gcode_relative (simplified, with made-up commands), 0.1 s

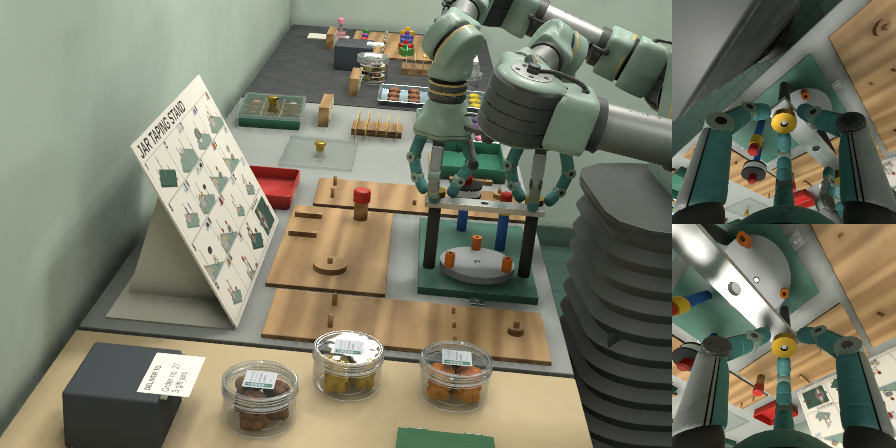R 464 -48 930, 0 0 -100, 96 27 0, 36, tips 0 -26 147, 23 13 146, -23 13 146. L 309 -35 930, 0 0 -100, 25 97 0, 35, tips 0 26 147, 22 -13 146, -22 -12 147. Base. Camera 651 1430 1462, -2 -93 -38, -100 0 6

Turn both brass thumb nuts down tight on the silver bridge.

T1 G91 G1 X0.2 Y0.3 Z0.2
T2 G91 G1 X0.0 Y0.0 Z0.0 A0.0 B0.0 C0.0 S34.8
